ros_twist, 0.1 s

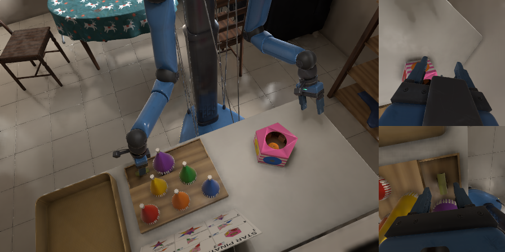R 369 -505 81, 1 -21 -98, -100 -4 0, 56. L 456 281 186, 49 9 -86, 82 27 50, 70. Base. Camera 900 -361 1094, -53 11 -84, 35 93 -10

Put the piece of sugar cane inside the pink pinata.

right_twist: {linear: {x: 0.006, y: -0.018, z: -0.099}, angular: {x: 0.00, y: 0.00, z: -0.04}}
right_gripper: {position: 0.051}
left_twist: {linear: {x: 0.000, y: 0.000, z: 0.000}, angular: {x: 0.00, y: 0.00, z: 0.00}}
left_gripper: {position: 0.070}
cmd_vel: {linear: {x: 0.000, y: 0.000}, angular: {z: 0.00}}
